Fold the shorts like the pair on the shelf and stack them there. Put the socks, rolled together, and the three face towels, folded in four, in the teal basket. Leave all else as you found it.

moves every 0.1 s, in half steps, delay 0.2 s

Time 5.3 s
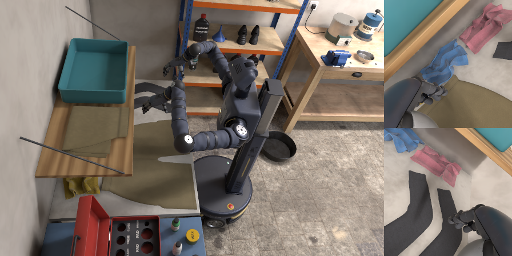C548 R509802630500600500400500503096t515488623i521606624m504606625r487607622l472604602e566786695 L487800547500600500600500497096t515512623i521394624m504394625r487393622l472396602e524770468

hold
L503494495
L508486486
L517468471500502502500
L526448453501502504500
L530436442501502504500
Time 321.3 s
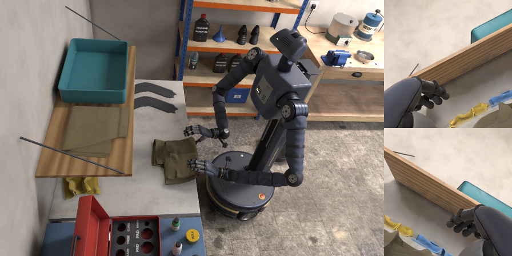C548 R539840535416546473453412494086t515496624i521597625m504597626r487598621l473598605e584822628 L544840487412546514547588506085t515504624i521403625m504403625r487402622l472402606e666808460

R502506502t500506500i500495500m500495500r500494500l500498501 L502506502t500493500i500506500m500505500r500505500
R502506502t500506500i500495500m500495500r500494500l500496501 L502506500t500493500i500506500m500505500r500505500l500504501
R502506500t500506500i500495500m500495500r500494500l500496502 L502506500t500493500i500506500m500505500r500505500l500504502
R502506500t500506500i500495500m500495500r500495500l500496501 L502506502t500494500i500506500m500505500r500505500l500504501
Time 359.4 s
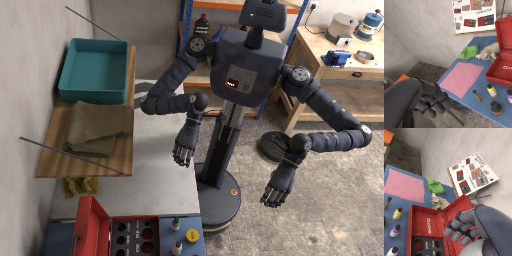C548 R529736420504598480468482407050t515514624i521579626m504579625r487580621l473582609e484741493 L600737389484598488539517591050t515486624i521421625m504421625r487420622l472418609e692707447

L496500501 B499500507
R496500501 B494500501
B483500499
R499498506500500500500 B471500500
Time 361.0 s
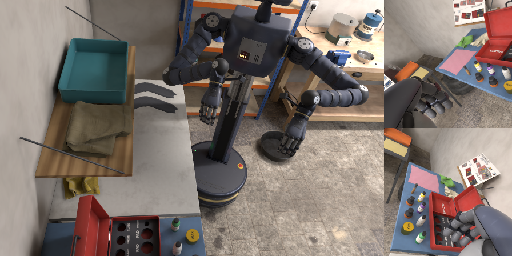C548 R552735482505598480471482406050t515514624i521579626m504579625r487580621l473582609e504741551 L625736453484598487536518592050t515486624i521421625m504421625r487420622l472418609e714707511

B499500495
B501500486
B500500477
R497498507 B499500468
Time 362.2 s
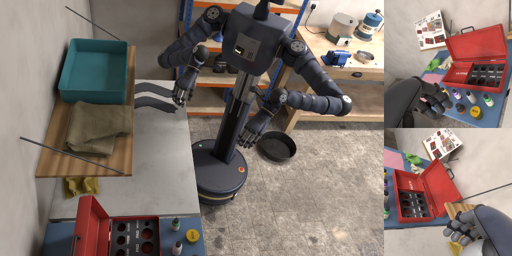C548 R516736506498598480442483420050t515514624i521579626m504579625r487580621l473582609e494741589 L575737456481598494563517576050t515486624i521421625m504421625r487420622l472418609e680707485

L499498504500502500500 B499500419
R500500500 B498500417
B499500416
B499500417
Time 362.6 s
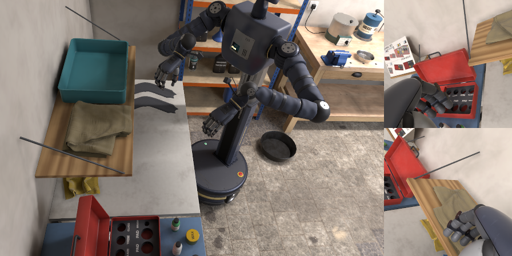C548 R495736532494598481425483436050t515514624i521579626m504579625r487580621l473582609e494741618 L541737469480598499580517558050t515486624i521421625m504421625r487420622l472418609e649707472

B499500418
R500500502 B499500420
B499500424
B499500428
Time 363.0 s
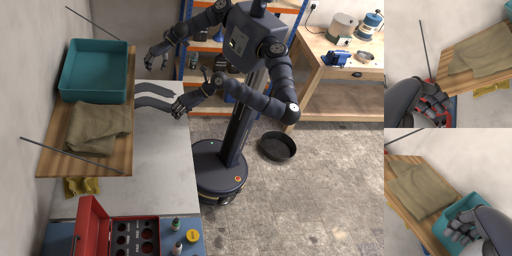C548 R481736562489598483412483457050t515514624i521579626m504579625r487580621l473582609e501741646 L510737491481598503592517536050t515486624i521421625m504421625r487420622l472418609e616707466

B499500433
B499500439
L502500498 B499500446
B499500453
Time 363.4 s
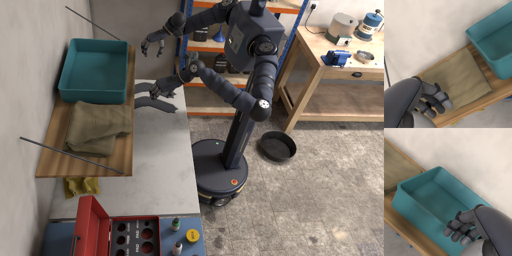C548 R475736590486598485405483475050t515514624i521579626m504579625r487580621l473582609e511741667 L489737513482598507597517517050t515486624i521421625m504421625r487420622l472418609e588707468

R502500498 B499500461
B499500469
B500500478
R501498496 L502500498500498500500 B500500487
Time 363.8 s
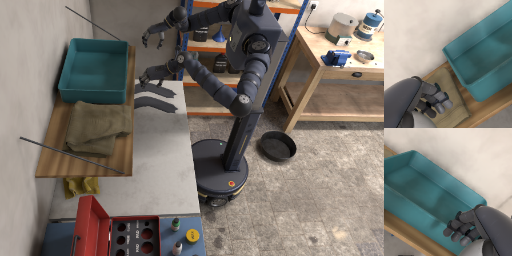C548 R475736606484598487402483487050t515514624i521579626m504579625r487580621l473582609e520741679 L479737529483598509598517505050t515486624i521421625m504421625r487420622l472418609e572707472

L501500496
hold
hold
hold
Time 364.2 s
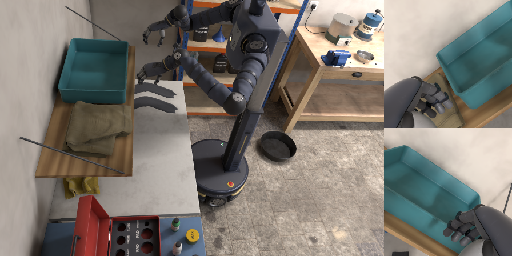C548 R475736609484598488402483489050t515514624i521579626m504579625r487580621l473582609e522741681 L477737531483598510598517504050t515486624i521421625m504421625r487420622l472418609e568707473

hold
hold
hold
R500504500 L500504500
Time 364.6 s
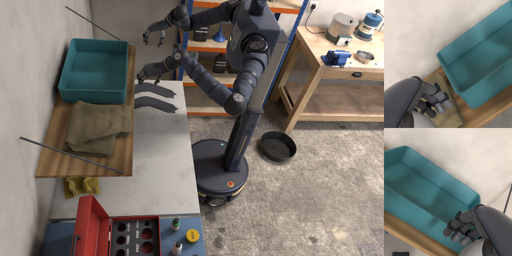C548 R475736609484598488402483489050t515514624i521579626m504579625r487580621l473582609e521741681 L477737531483598510598517504050t515486624i521421625m504421625r487420622l472418609e569707473

R500512500e500512500 L500512500e500512500
R500522500e500522500 L500522500e500522500
R500528500e498530498 L500528500e500532500
R500534500e498536498 L500534500e500536500
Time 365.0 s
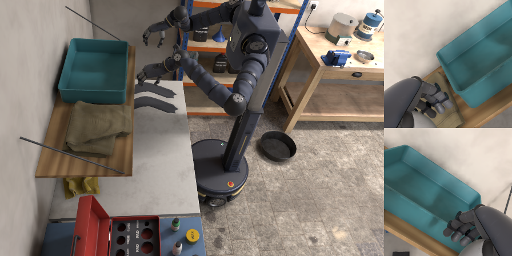C548 R475738609484598488402483489050t515514624i521579626m504579625r487580621l473582609e522743681 L478740531483598510598517504050t515486624i521421625m504421625r487420622l472418609e569710473

R500542500e500544500 L500542500e500542500
R500548500e502546502 L500548500e500546500
R500552500e505548503 L500552500e502548500
R500550502e505546503 L500550502e502544500
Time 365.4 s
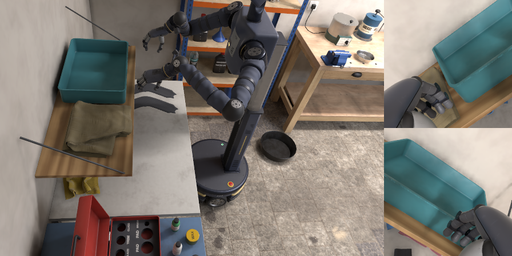C548 R475747609484598488402483489050t515514624i521579626m504579625r487580621l473582609e522752681 L477749531483598510598517504050t515486624i521421625m504421625r487420622l472418609e569718473

R500544502e502542502 L500544502e500542500
R502542500e500542500 L502540500e500540500
R502542500e500542500 L502542500e500542500
R500540500e500540500 L500540500e500540500
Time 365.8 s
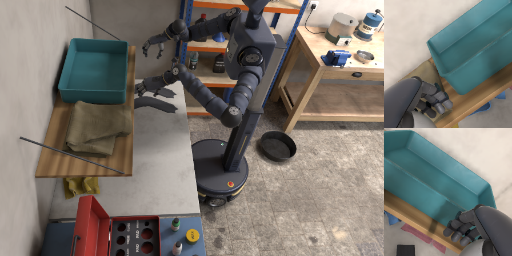C548 R475757609484598488402483489050t515514624i521579626m504579625r487580621l473582609e522762681 L477759531483598510598517504050t515486624i521421625m504421625r487420622l472418609e569728473

R500536500e500538500 L500538500e500538500
R500536500e500538500 L500536500e500538500
R500538500e500538500 L500536500e500538500
R500538500e500538500 L500538500e500538500
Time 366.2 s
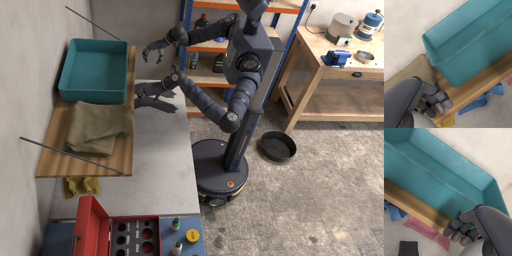C548 R475766609484598488402483489050t515514624i521579626m504579625r487580621l473582609e522770681 L477767531483598510598517504050t515486624i521421625m504421625r487420622l472418609e569736473

R500538502e500538500 L500538500e500538500
R500538502e500540500 L500540500e500540500
R500540500e498540500 L500538500e500540500
R502542500e500542500 L500542500e500542500
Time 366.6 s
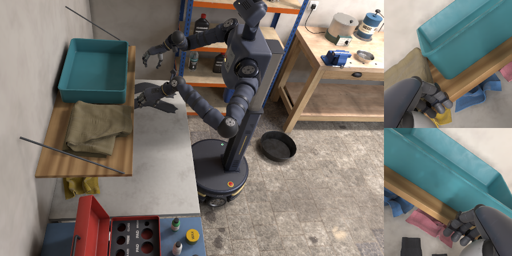C548 R475774609484598488402483489050t515514624i521579626m504579625r487580621l473582609e522779681 L477775531483598510598517504050t515486624i521421625m504421625r487420622l472418609e569745473

R500542500e500542500 L502542500e500542500
R500540500e500540498 L502540502e500542500
R500536500e498538498 L500536500e500540500
R500538500e500540500 L500540500e500540500
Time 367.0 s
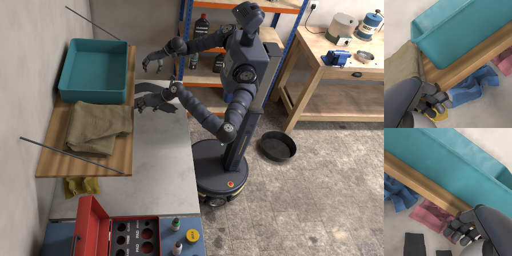C548 R475783609484598488402483489050t515514624i521579626m504579625r487580621l473582609e522787681 L478784531483598510598517504050t515486624i521421625m504421625r487420622l472418609e569754473

R500540500e500540500 L500540500e500538500
R500542500e500540500 L500540502e500540500
R500540500e500540500 L500540500e500540500
R500540502e500540500 L500540500e500540500
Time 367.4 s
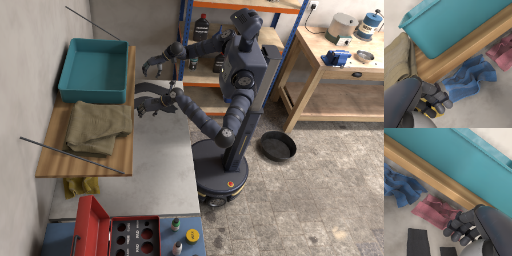C548 R475792609484598488402483489050t515514624i521579626m504579625r487580621l473582609e522796681 L477793531483598510598517504050t515486624i521421625m504421625r487420622l472418609e569762473

R502542500e500542500 L500540500e500542500
R502542500e500542500 L500540500e500542500
R500540500e500540500 L500540500e500540500
R500538500e500540500 L500540500e500540500
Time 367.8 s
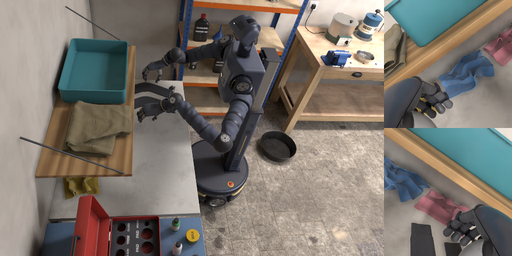C548 R475801609484598488402483489050t515514624i521579626m504579625r487580621l473582609e522805681 L477802531483598510598517504050t515486624i521421625m504421625r487420622l472418609e569771473

R500538500e500540500 L500540500e500540500
R500538500e500540500 L502538500e500540500
R500534500e498536498 L500534502e500538500
R500526500e493532497 L500526502e498534500
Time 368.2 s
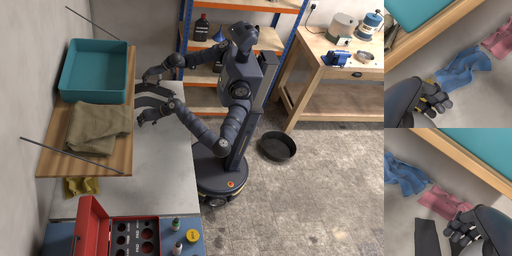C548 R475809609484598488402483489050t515514624i521579626m504579625r487580621l473582609e522813681 L477810531483598510598517504050t515486624i521421625m504421625r487420622l472418609e569779473

R500518502e495522497 L500516500e498524500
Re498512498 L500510500
L500502500
hold
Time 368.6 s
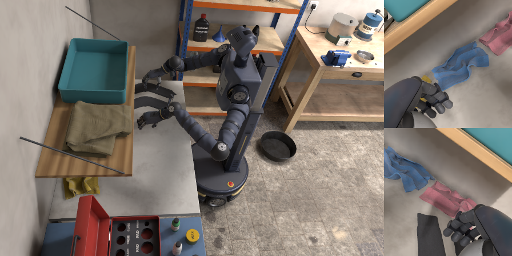C548 R475813609484598488402483489050t515514624i521579626m504579625r487580621l473582609e521818681 L477814531483598510598517504050t515486624i521421625m504421625r487420622l472418609e569785473

hold
hold
R496508509500498502500t500501500r500498500l500497500 L501502508500502500500t500499500r500502500l500503500
R489516520501494506500t500506500i500497500m500498500 L505502515500504498500t501493500i500503500m500501500
R480528538502488510500t500502500i500498500r500498500l500498500 L508502533497506496500t500498500i500502500m500502500
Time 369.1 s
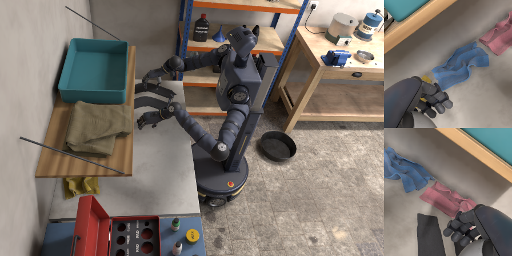C548 R475813609484598488402482489050t515514624i521579626m504579625r487580621l473582609e522819682 L477814531483598510598517504050t515486624i521421625m504421625r487420622l472418609e568785473

R471538554500484512500t500507499i500496499 L510500547497508496500t501493500i500504500
R466542559500482512500t500499500i500499500m500499500 L512502555497510496500t500502500i500501500m500502500
R466542557500484512500 L512504555497512494500
R466540551502484510500i500501500 L514504554497512494500i500499500
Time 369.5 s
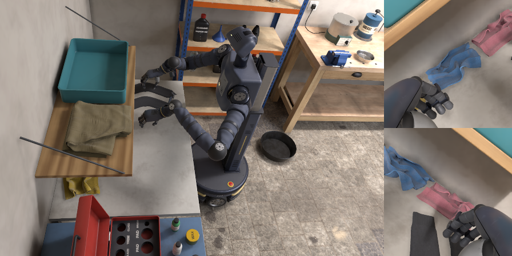C548 R469819618478597487405476480042t515519624i521576625m504577625r487578622l473579609e530821695 L479815539485599509599515499042t515480624i521424626m504422625r487422622l472421609e564786475

R465538545501486508500 L514506554499512496500
R464534537501488506500 L515506558499510496500e467502520
R465532533501488504500 L515506560497510496500
R464530527502488500500 L515506562497512496500
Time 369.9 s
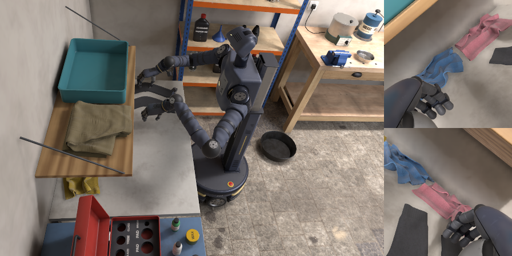C548 R462828628473595485410470469045t515517624i521576625m504577625r487578622l473579609e538821706 L482816551490599509599511490045t515483624i521423626m504423625r487422622l472421609e556787479

R464530525502490500500 L515510562497512496500
R463528523504490499500 L517512562497512496500
R465528522504490499500 L518514566498512498500
R465526521504490497500 L518516568498512498500
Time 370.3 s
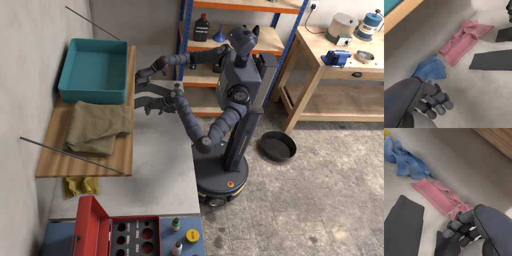C548 R454834634474595484413470461045t515517624i521576625m504577625r487578622l473579609e539819708 L486817564493599507598508481045t515483624i521423626m504423625r487422622l472421609e548789486

R465526519506492497500 L519516570497510496500
R464522515505492495500 L519518570495510497500e458508546
R466522512507492495500 L519520570496512499500e460506548
R465520510507494493500 L521520571498512498500e463508551
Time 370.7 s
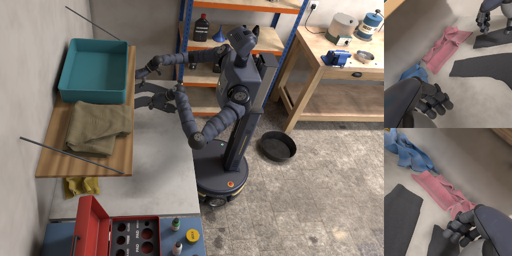C548 R446840638477596486415473454045t515517624i521576625m504577625r487578622l473579609e536817707 L490821579495600506596506473045t515483624i521423626m504423625r487422622l472421609e539792495

R469518506506494491500 L521520569498512498500
R474512503505496493500 L516516554498508498500
R484508501503498495500 L510510533498504498500
L505504515500502500500
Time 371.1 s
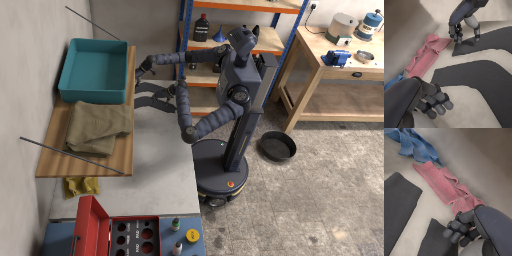C548 R439844640484598490416481449045t515517624i521576625m504577625r487578622l473579609e531815703 L494825593497600503594504465045t515483624i521423626m504423625r487422622l472421609e532794505

L503502504
hold
R500500500
L500500502
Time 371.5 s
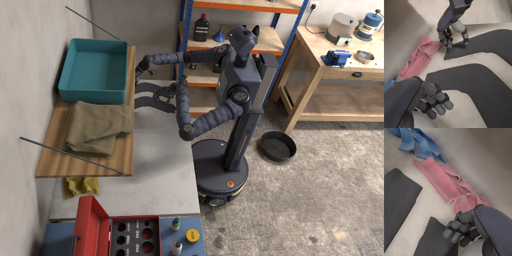C548 R438845640485598490416483448045t515517624i521576625m504577625r487578622l473579609e530814702 L495826596497600503593504464045t515483624i521423626m504423625r487422622l472421609e531794507

R498500498502500500500 L502502512500502500500
R496502499 L503506528
R491504497504498497500 L508514553500504500500
R489506498503498495500 L509520574500506502500
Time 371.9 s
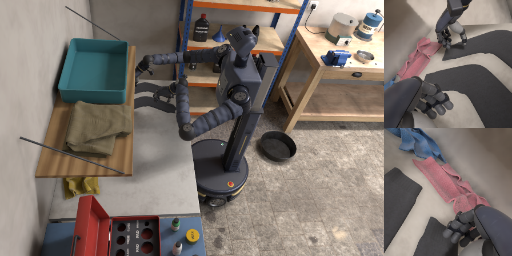C548 R438845640485599491416483448045t515517624i521576625m504577625r487578622l473579609e529814702 L495827599497600503593504463045t515483624i521423626m504423625r487422622l472421609e530795509

R487506496503498493500 L511522581498506502500e472510572
R487506496503498495500 L510522579498506502500e476510571
R489504496503496495500 L511522573e481510566
R489506498503498495500 L510524567500504500500
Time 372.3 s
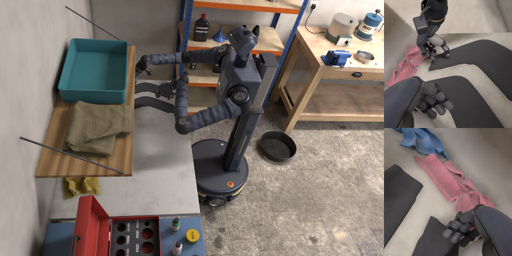C548 R435846639489599493417488446045t515517624i521576625m504577625r487578622l473579609e526813698 L497831616496600502591504459045t515483624i521423626m504423625r487422622l472421609e525797524

R489504496503498495500 L509524563500504502500
R491506496503498495500 L509526559500504502500
R491504496503498495500 L508526553
R491506496503498495500 L507524550
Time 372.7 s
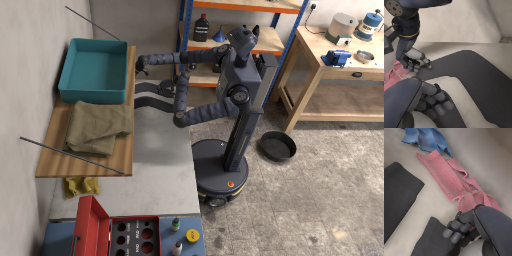C548 R433848639493600496417492444045t515517624i521576625m504577625r487578622l473579609e523812695 L499837629496600502590505456045t515483624i521423626m504423625r487422622l472421609e523800537

R491506496504498497500 L508526545
R491504497504498497500 L505526540
R493504497503498495500 L504526536
R495506497503498495500 L504528532e503508528
